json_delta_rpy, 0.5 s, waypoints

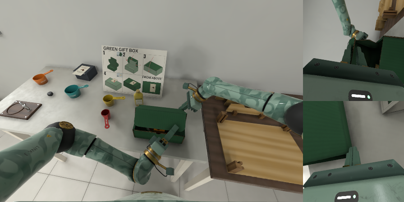R 531 -166 932, 7 49 -87, 99 -13 0, 0. L 360 -97 1020, 69 -68 24, 29 -4 -95, 16. Base. Head 0 49. Camera 113 0 1477, 66 0 -75, 0 -100 0

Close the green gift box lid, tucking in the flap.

{"right": {"position": {"x": -2.1, "y": 0.8, "z": -3.6}, "rotation": {"roll": 0.0, "pitch": 0.2, "yaw": -0.1}, "grip": 0.05}, "left": {"position": {"x": 14.2, "y": -1.2, "z": -20.0}, "rotation": {"roll": 2.5, "pitch": 14.7, "yaw": 0.7}, "grip": 0.26}, "base": {"forward": 0.0, "left": 0.1, "turn_left": 0.0}}
